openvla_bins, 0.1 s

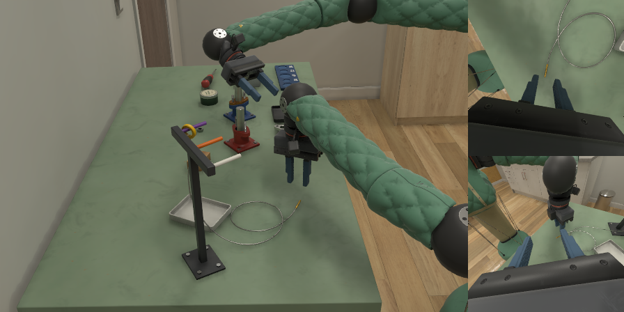R 82 -165 1324, 61 70 -38, -73 31 -61, 56. L 161 57 1260, 5 88 48, -89 -18 42, 30. Camera 775, -5 -86 -50

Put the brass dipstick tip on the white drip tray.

128 128 128 128 128 128 130 128 128 128 128 128 128 70
